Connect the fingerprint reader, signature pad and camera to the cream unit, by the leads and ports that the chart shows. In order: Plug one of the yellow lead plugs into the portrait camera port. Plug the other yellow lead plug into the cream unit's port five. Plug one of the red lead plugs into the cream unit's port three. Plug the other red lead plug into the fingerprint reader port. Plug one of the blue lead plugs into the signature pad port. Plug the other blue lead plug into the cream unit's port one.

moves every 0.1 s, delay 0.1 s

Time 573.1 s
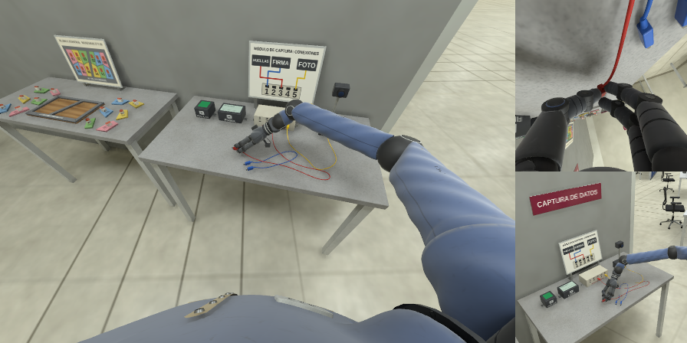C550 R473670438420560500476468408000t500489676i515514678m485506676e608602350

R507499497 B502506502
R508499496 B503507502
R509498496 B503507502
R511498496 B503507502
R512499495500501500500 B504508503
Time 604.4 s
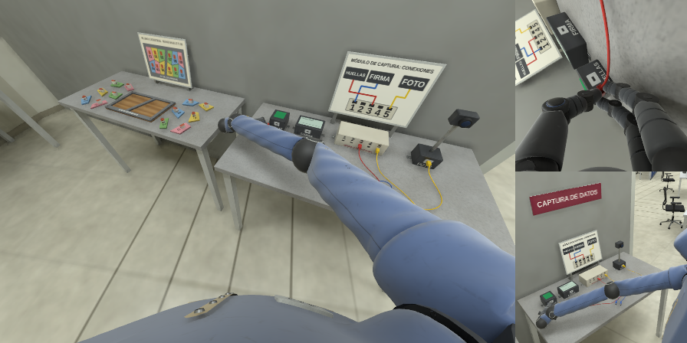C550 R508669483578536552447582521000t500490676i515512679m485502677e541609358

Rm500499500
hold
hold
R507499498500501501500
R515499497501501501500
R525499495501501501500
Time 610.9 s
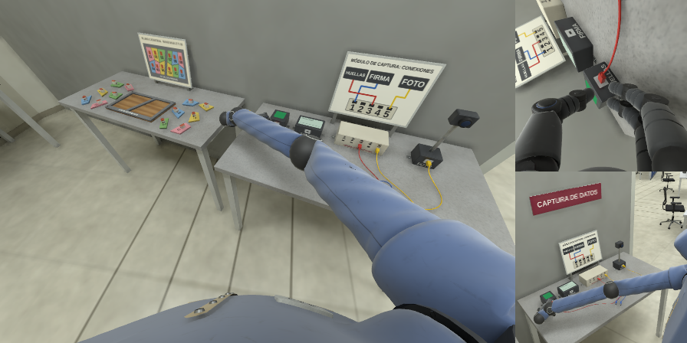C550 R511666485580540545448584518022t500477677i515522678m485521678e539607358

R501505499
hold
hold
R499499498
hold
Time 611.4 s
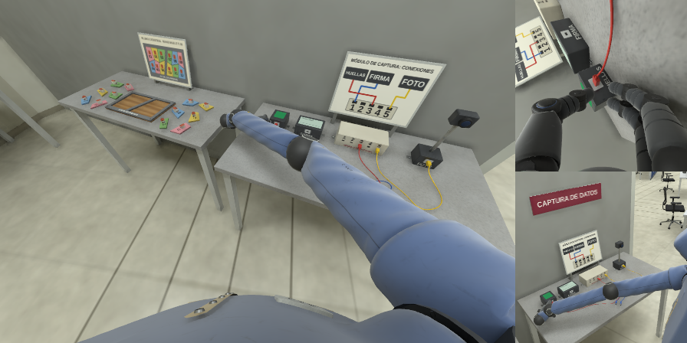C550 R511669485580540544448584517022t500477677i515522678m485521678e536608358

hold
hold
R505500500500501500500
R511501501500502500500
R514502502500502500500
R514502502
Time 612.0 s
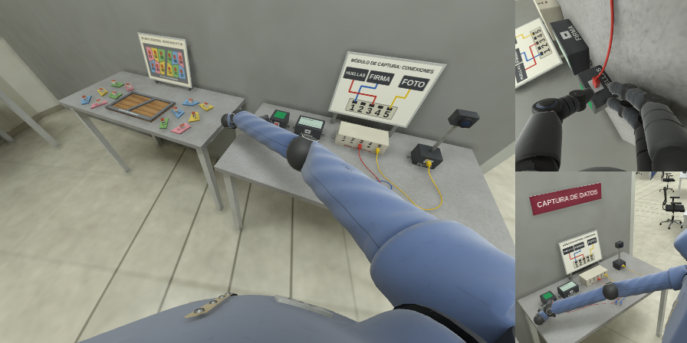C550 R514669485581540543449584518022t500477677i515522678m485521678e537608358

R514501501500502500500
R514501500t500504500i500496500m500495500
R508500499500501500500t500505500i500495500
Rt500505500m500495500
R499499498t500505500i500495500m500495500
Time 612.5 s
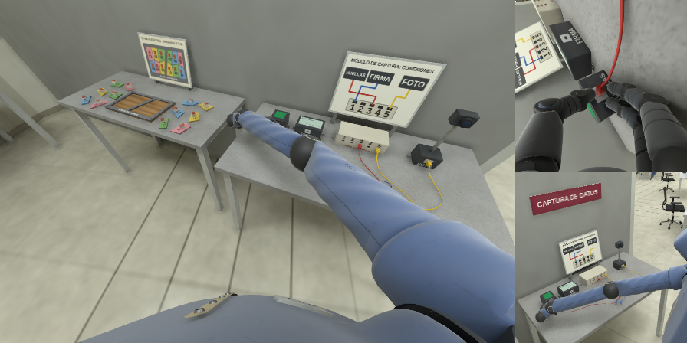C550 R521671486582540541449584519019t500479677i515520678m485519678e539608358

Rt500504500i500495500m500496500
R500499498t500502499i500498499m500498499
R500499498t500506498i500496498m500495498
Rt500505500i500496500m500495500
Rt500498501i500497501m500497501
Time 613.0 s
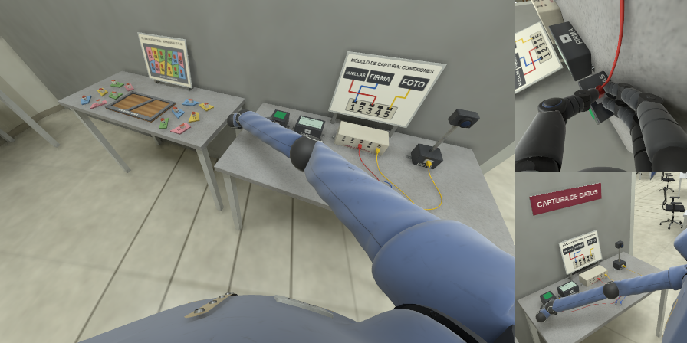C550 R521671486582540541449584519005t500485676i515514677m485513677e540608358

Ri500497501m500497501
Ri500495500m500495500
Ri500494500m500495500
Ri500494500m500495500
Ri500493500m500496500
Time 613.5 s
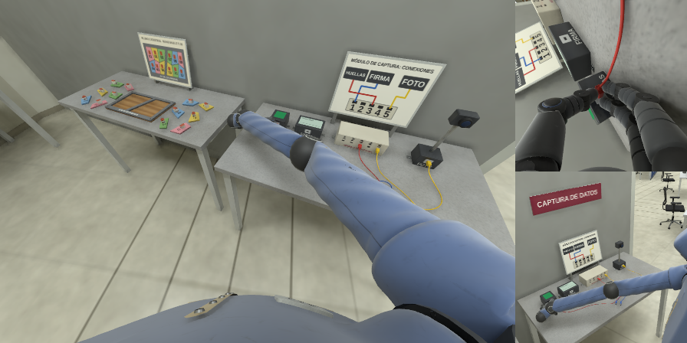C550 R521672486582540541449584519003t500483677i515510679m485506678e540608358

Rt500505499i500496498m500498499
Rt500509497i500494497m500496498
Rt500510496i500493496m500495497
R500498498t500507497i500494497m500497499
hold
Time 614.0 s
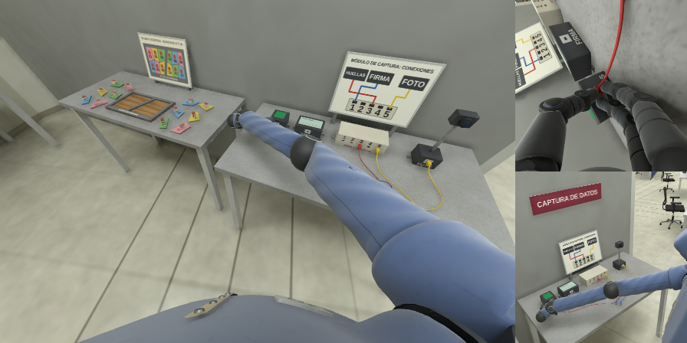C550 R521671486582540541449584519000t500485677i515508679m485502677e540608358

Rt500506498m500499499
hold
hold
R500499499501501500500
R500500500503503501500
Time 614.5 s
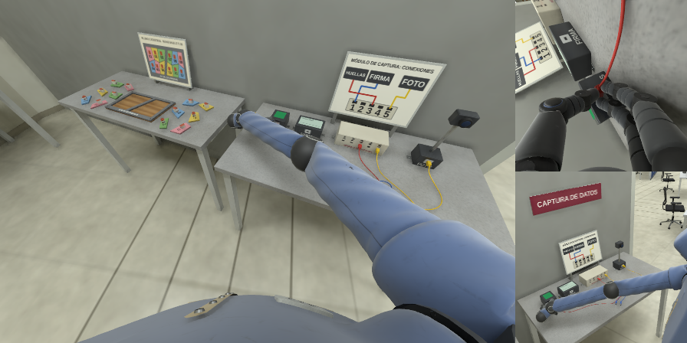C550 R521671486582540541449584519000t500486676i515509679m485502677e540608358

R501499502
R503499503m500498500
R506499503
R508499503
R508498503i500494498
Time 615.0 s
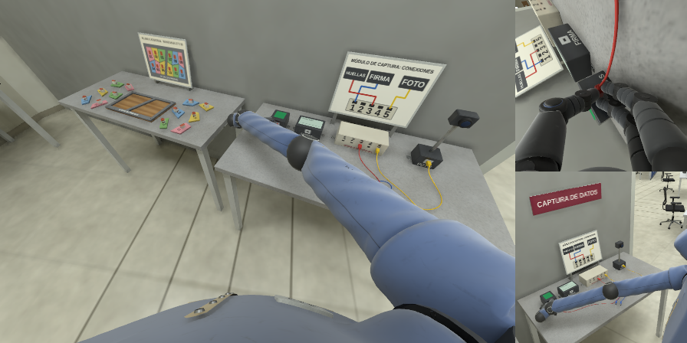C550 R522672487583540540449583523000t500486676i515509679m485502677e537607358

hold
R507499503
hold
Rt500507497i500492497m500497499
R505498500
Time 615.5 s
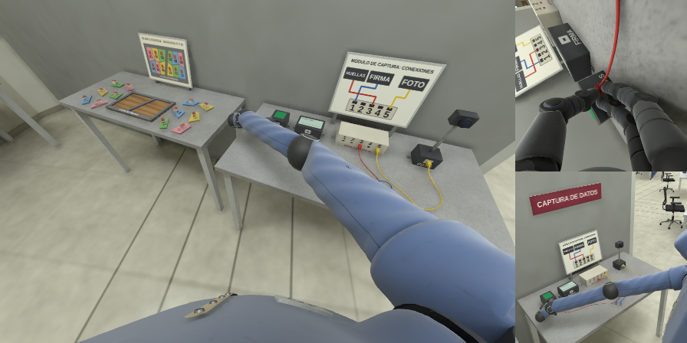C550 R522672488582540540449583522000t500486676i515509678m485502677e537607359

R503498497t500508497m500496499
R502499496501501500500t500504498i500497498m500502499
R501498495t500496500i500506499m500512501
Rt500491500i500512499m500515500
R500498497500500500500t500490501i500512500m500517502
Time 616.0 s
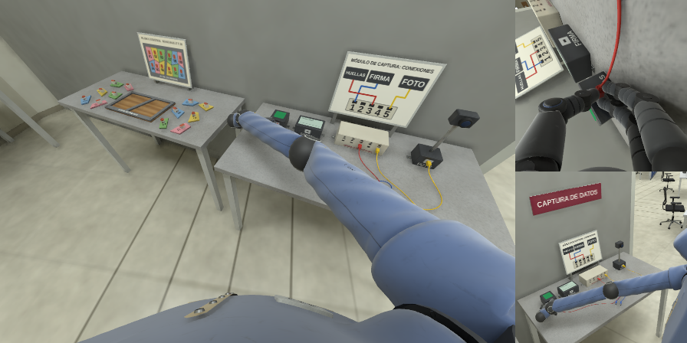C550 R521672486582540540448582523000t500486676i515511678m485505677e539608358

R499498498t500494501i500509500m500511501
Ri500504500
R499497498i500501500m500502500
R497497499
R492497499
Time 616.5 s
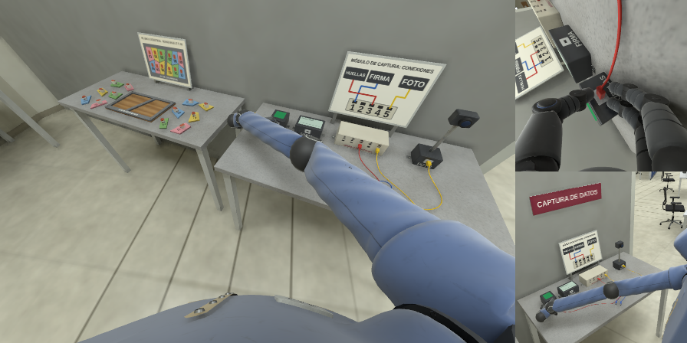C550 R522671486582540540448582523023t500477677i515522678m485521678e540608358

R486496498i500499500
R484495497
R486496496
R492497497
hold
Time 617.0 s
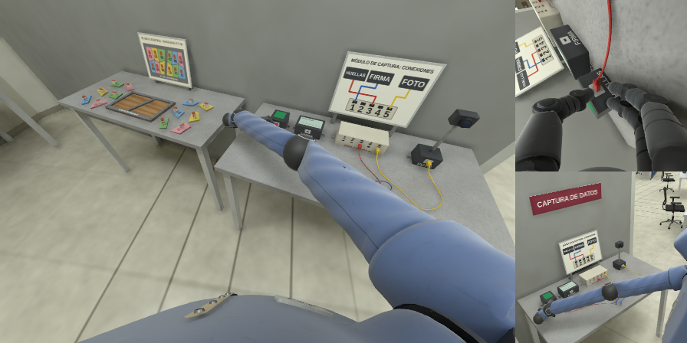C550 R515670485582540540448582523022t500477677i515521678m485521678e534607358

hold
R498493496501497501500
R497487492503493502500
R500483488504490504500
R502481484505488504500
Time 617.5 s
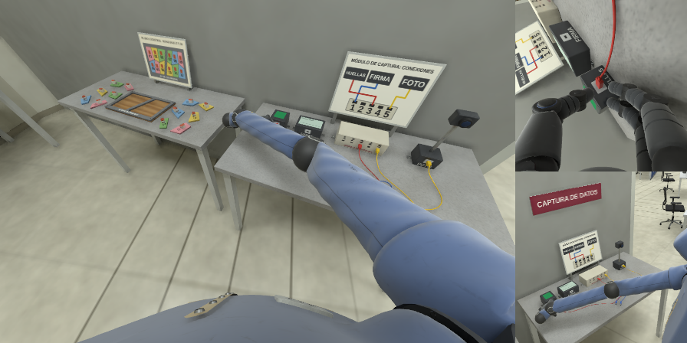C550 R515668484580541544446581522022t500477677i515521678m485521678e542609358

R505480481505487505500
R507481478505485506500
R510482475505484507500
R512483473505484507500
R514485473504484508500
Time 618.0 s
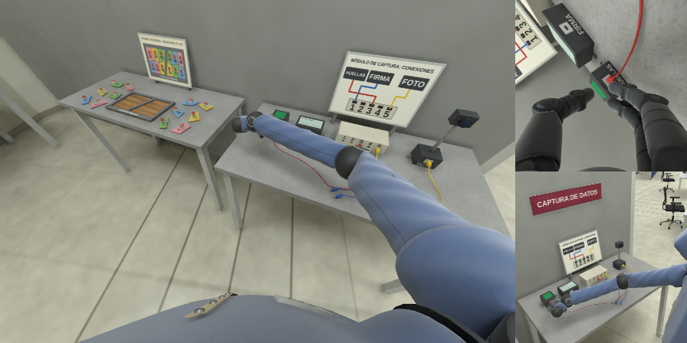C550 R517657473558543569432572513022t500477677i515521678m485521678e579615354

R516487473503484508500
R517489472503484508500
R518490472502483508500e567474482
R518491472501483509500
R519491472500483509500
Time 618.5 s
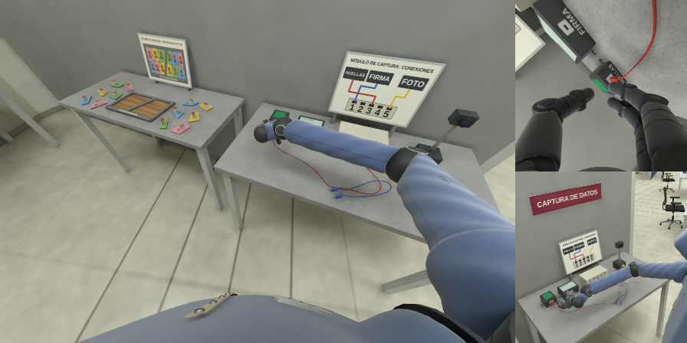C550 R524652461532544584422562497022t500477677i515521678m485522678e615608345

R519493472499483510500
R520493472499482510500
R520494472498482509500
R521494472497482509500
R520496472496482509500
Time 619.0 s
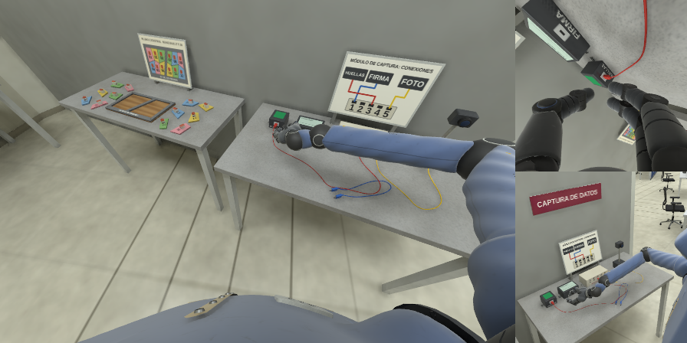C550 R534649445494548588417547469022t500477677i515521678m485522678e646588331

R521496472496482509500
R521496473496482509500
R521496473496482509500e537483456
R521496473495482508500
R521497474494482507500
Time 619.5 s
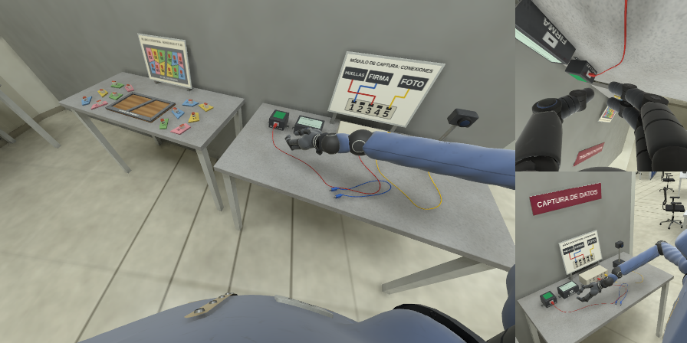C550 R545648431461550577425532442022t500477677i515521678m485522678e669580309

R522498473493482507500
R522499473492482507500
R522499474492482506500
R522500474492482505500
R522500474492482504500
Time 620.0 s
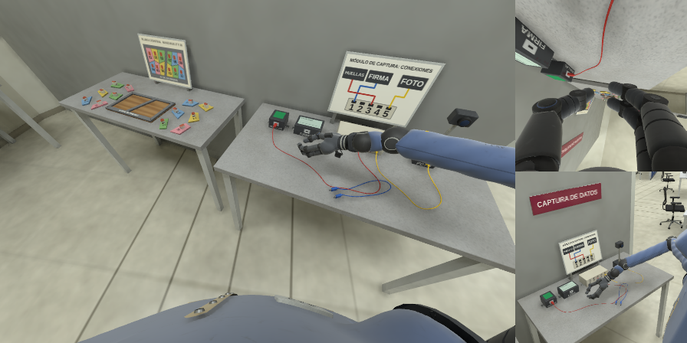C550 R554648418437552557442517420022t500477677i515521678m485522678e680573292

R521500474491482503500
R521501474491482502500
R521503475491482502500e500489503
R521503475490482501500
R520504475490482500500
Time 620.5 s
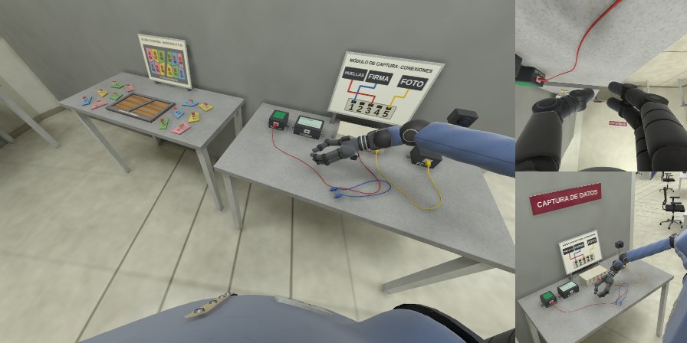C550 R567650403420555523472500404022t500477677i515521678m485522678e683568287

R520505475490483499500
R520506475490483499500
R520507475490482498500
R519508475491481497500
R518510476491482496500
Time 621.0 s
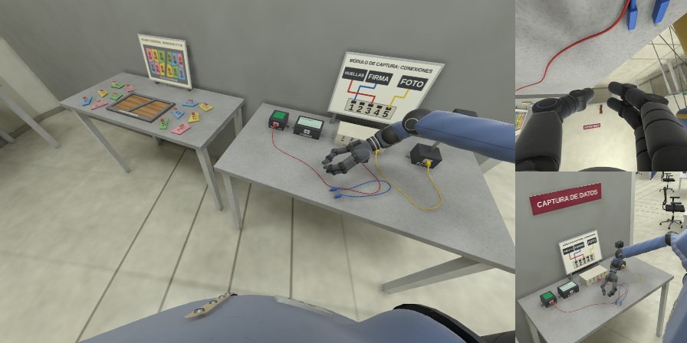C550 R578655389419557489502484401022t500477677i515521678m485522678e680563294

R517512477491482495500
R516515478492483495500e473481546
R515520480494485495500
R512522484496489496500
R507521489497494497500
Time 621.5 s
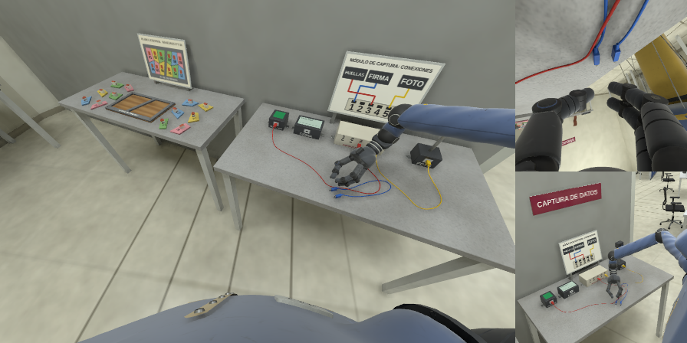C550 R587664376430559461527471408022t500477677i515521678m485522678e670555311

R503516494
R500507497500499499500
hold
hold
hold
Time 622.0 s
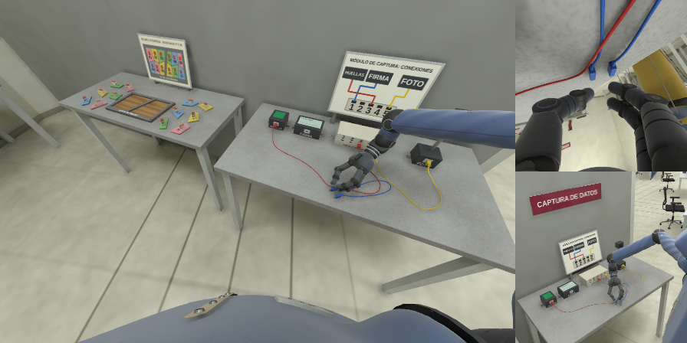C550 R589670375432560457530469410022t500477677i515521678m485522678e667556315

hold
R504505503500498500500
R508511507500497499500
R506514507500497499500
R503514504t500505500i500496500m500496500
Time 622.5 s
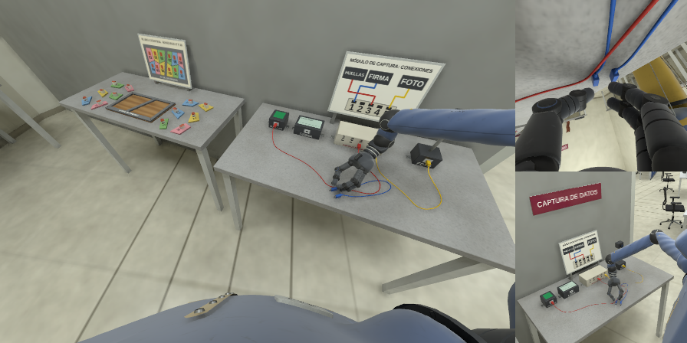C550 R591672376433560456531469410022t500477677i515521678m485522678e664556319

R501510500t500506500m500495500
R500504499t500506500i500495500m500495500
R499501498t500506500i500495500m500495500
R499501499t500506500i500495500m500495500
R499501499t500506500i500495500m500495500
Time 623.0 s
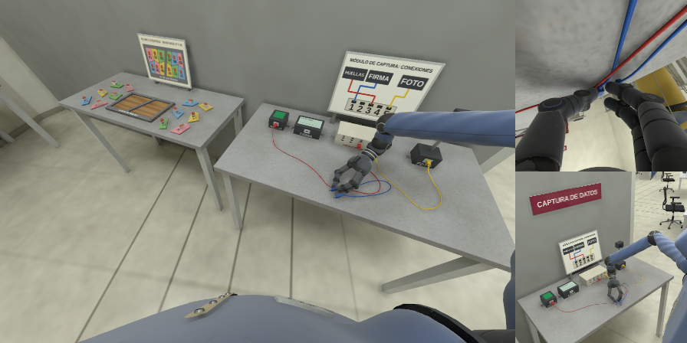C550 R592677377434560455533469411008t500485677i515515678m485515678e661558322

Rt500506500i500495500m500495500
Rt500501500i500499500m500495500
Rm500495500
Rt500499499i500500499m500495500
Rm500494500
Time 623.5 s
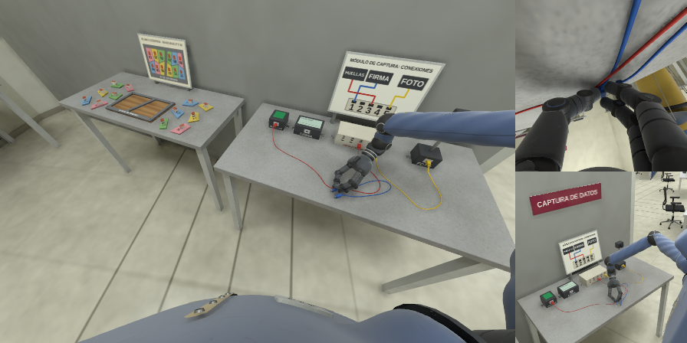C550 R592678377434560455533469411001t500488677i515514678m485508678e661558323

R498498499t500503498i500498499m500499499
R499497499t500507498i500495499m500498498
R499496499t500511496i500492498m500496497
R499495499t500508497i500494498m500497498
R498489499t500504499i500496499m500499500
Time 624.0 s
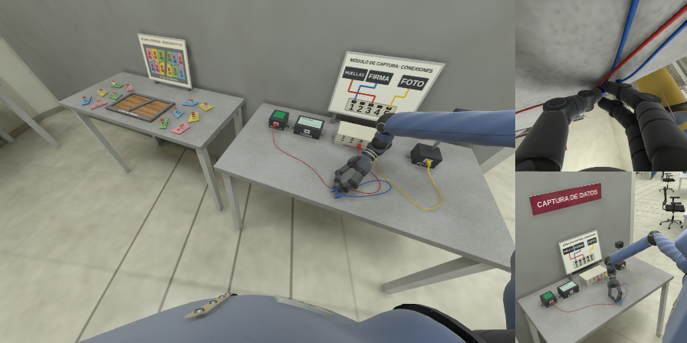C550 R592677377434560455533469411000t500490676i515513678m485505677e661558322

R498482499
R499480499
R499483498i500495498
R499489498
hold
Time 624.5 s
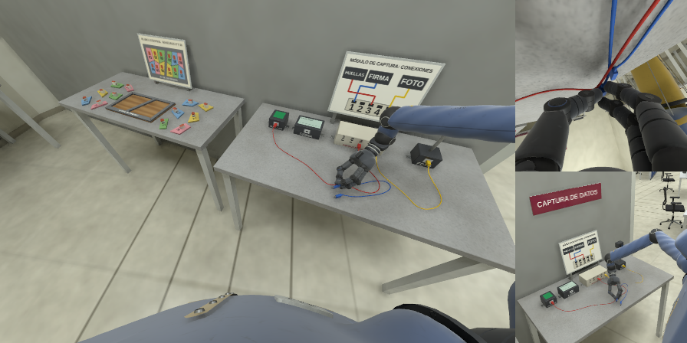C550 R592670377434561455532469411000t500491676i515514679m485505677e663554320

hold
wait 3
R498499499
hold
hold
hold
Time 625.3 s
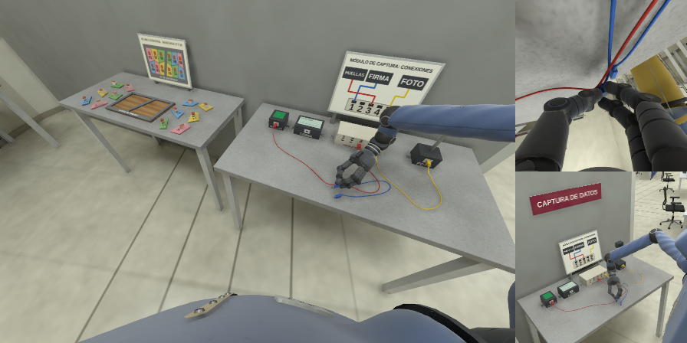C550 R592669377434560455533469411000t500491676i515514679m485505677e663554320

R498488499
R498476500500501500500
R497467502502505502500
R497464503504510504500
R497465506506514505500t500504498i500494498m500498499
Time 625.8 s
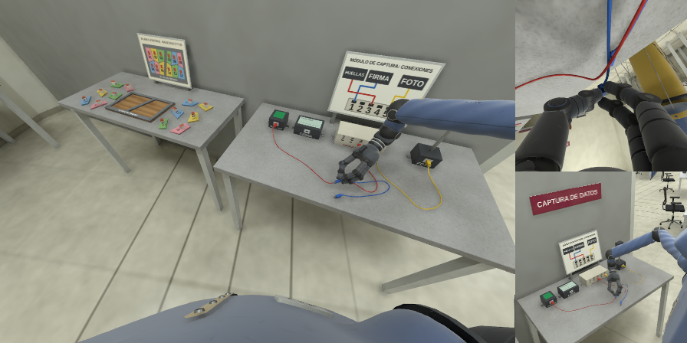C550 R591660378431560459529471409000t500491676i515514679m485505677e667551316

R495467509507516506500t500505498m500497499
R493470513507517506500t500506497i500493497
R491473516508518505500t500507497i500492497m500496498e524509455
R489477520509518504500t500508497m500495498e519510459
R487481522510518504500t500509496i500491497e515512463
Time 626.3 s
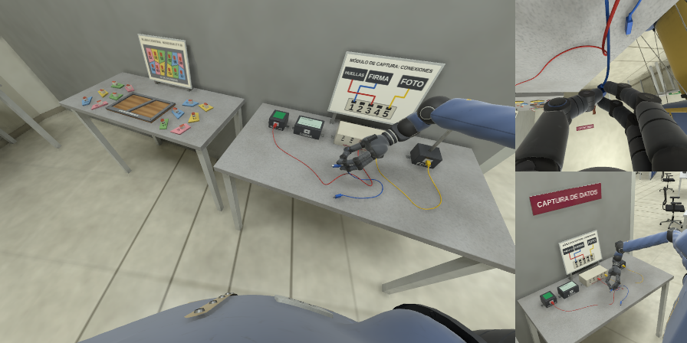C550 R588644386419557489503485401000t500492676i515513678m485504677e681556292

R487489523510518503500
R487494524510518502500m500495498
R486498522510518501500
R485500521511518501500
R486502520511518500500
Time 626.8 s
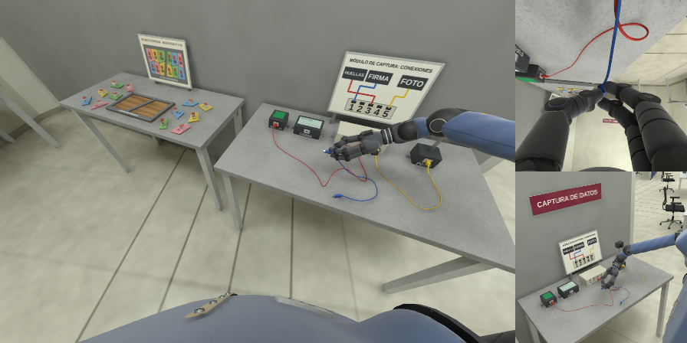C550 R581640400419554523473501404000t500492676i515513679m485504677e687560278

R485503519510518499500
R484504519510518498500
R484504519510518497500
R484504519509518496500
R484506519509518495500
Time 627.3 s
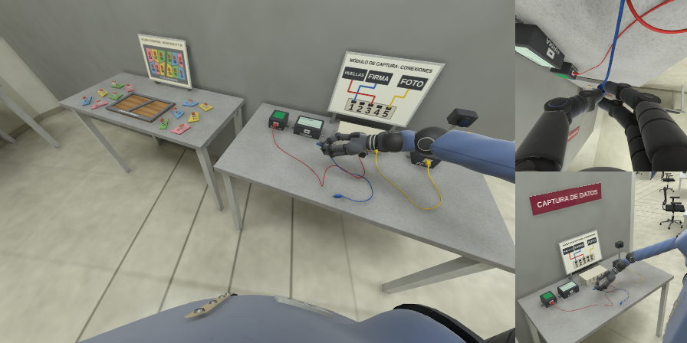C550 R574642412433550555446518418000t500492676i515513679m485504677e687566275

R483506519509518494500e492511518
R483507518508518494500e490512522
R483506519508518494500e487516526
R483507518507518493500e484521529
R483507519506518492500
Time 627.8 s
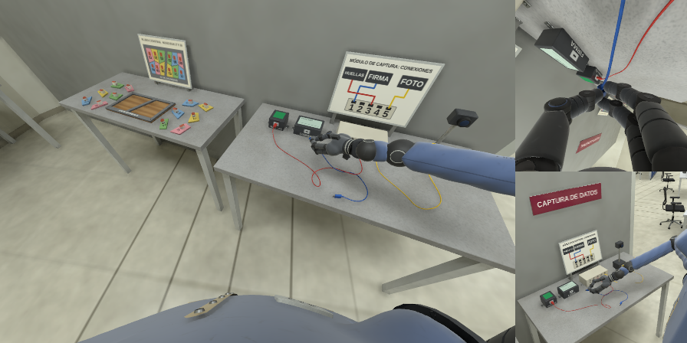C550 R567646423459546579426535442000t500492676i515513679m485504677e683572285

R483508519506518491500
R483509518505518491500
R483509518504518491500
R483508518504518490500
R484509518503518490500e461520546
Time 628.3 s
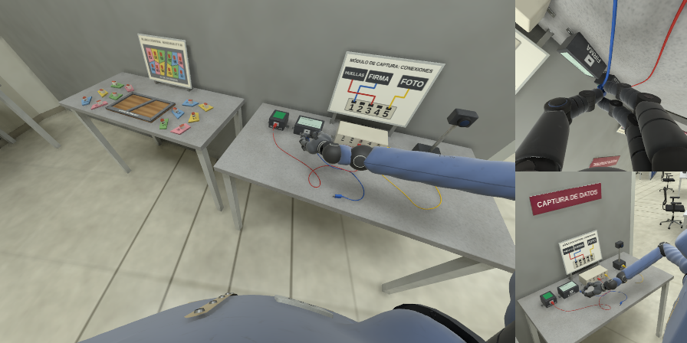C550 R561650433489543590419549467000t500492676i515513679m485504677e671584304

R484510519502518490500
R484509520501518490500
R485511518500518490500
R486510519500518490500
R486510519499518489500
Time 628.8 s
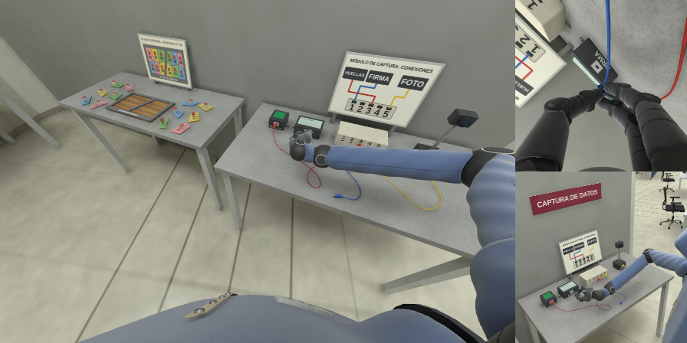C550 R555656444528539588423564495000t500492676i515513679m485504677e649592327

R487511519498518490500
R488512519498518490500
R489512519497518490500
R490512519496518491500
R493513519495517492500
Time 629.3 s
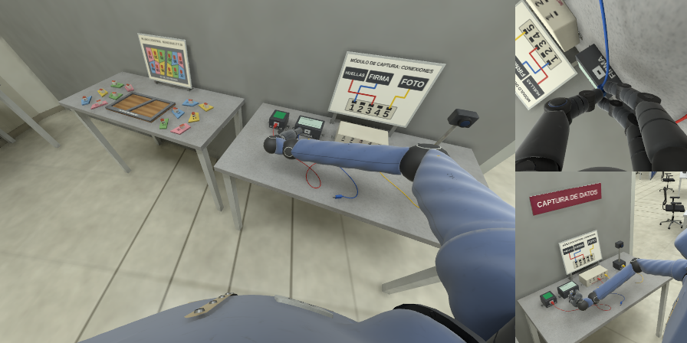C550 R551661454557535574436576513000t500492676i515513679m485504677e622603343

R496513518495517492500
R498513516495516492500
R499510513496513494500
R500507508497509496500
R500503502498504498500
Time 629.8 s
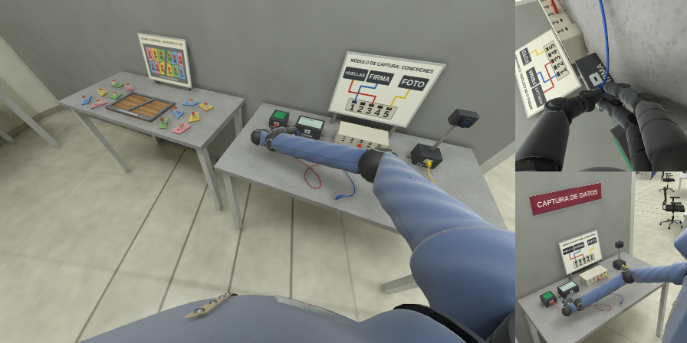C550 R552669463581532550452585523000t500492676i515513679m485504677e597613350

R499500499t500507497i500492497m500496498
R500499499500500500500t500504499i500494498m500498500
Rt500503499i500495498m500499500
hold
Rt500504498m500498499
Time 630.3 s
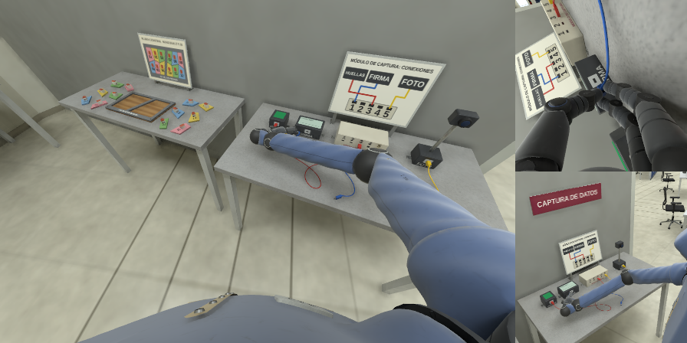C550 R552670464582532548454586523000t500491677i515513679m485504678e593615350

hold
hold
R507496498501501502500
R516495497501501505500
R525494496502502507500
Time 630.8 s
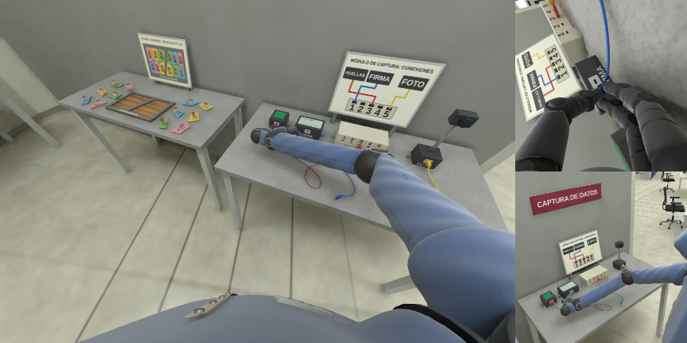C550 R554669463582533547452584524000t500491676i515513679m485504677e595615350

R528493495503502508500
R524494496502502506500
R515496497501501504500
R505497499
hold
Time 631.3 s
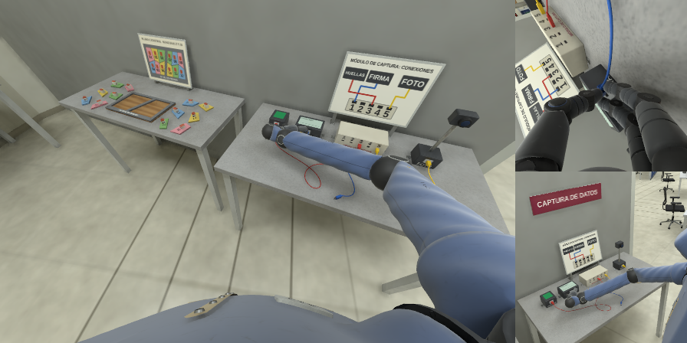C550 R565667462579541546443578527000t500491676i515513679m485504677e606617344

hold
hold
hold
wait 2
R498500500
R497503501
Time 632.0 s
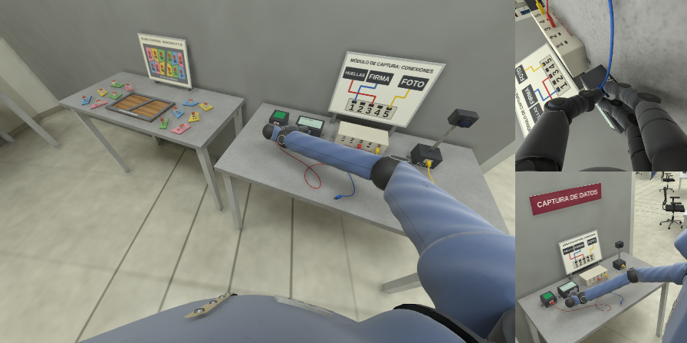C550 R565667462579541546444578527000t500491676i515513679m485504677e607617344

R497504502
R497503503500500501500
R498501503
R499500502
R500499502
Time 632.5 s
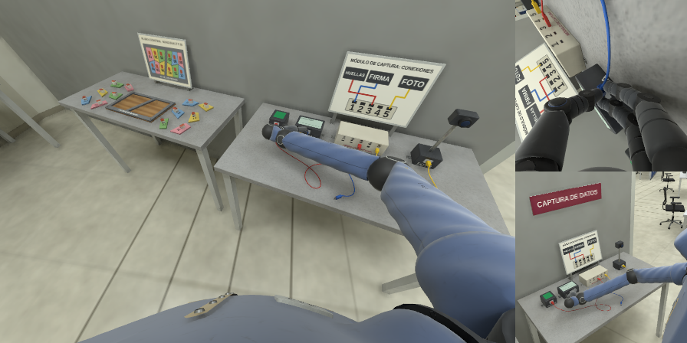C550 R565670464578542546443577527000t500491676i515513679m485504677e605618344

R501499503
R502498504
R502498504
R504498505t500505498i500494498m500497499
R505499506t500506498i500493498
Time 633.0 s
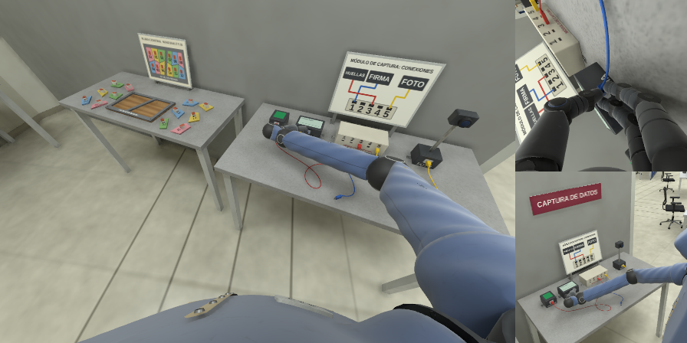C550 R565670466578542546443577527000t500492676i515513678m485504677e604618345

R507498507t500507497m500496498
R507498507t500508497i500492498m500495498
R506498506t500509496i500491497
R505498504m500494497
hold
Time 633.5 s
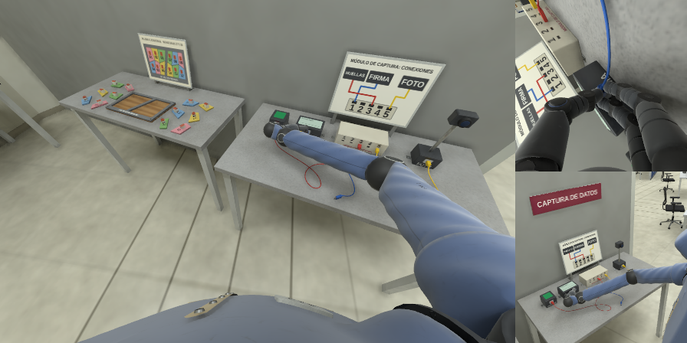C550 R566670468578542546443577527000t500492676i515513678m485504677e604619345

hold
R502498501m500495498
R500498498
R499498497t500503498i500495498m500501499
R498497496t500492500i500502499m500510500
Rt500486501i500507500m500516501
